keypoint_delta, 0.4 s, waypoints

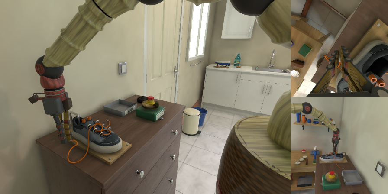R -316 365 534, 2 100 -1, -6 1 100, 4. Base. Camera 440, 0 33 94, 100 -1 0

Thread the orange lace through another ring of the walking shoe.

R445535535496501506501500497 B500500500
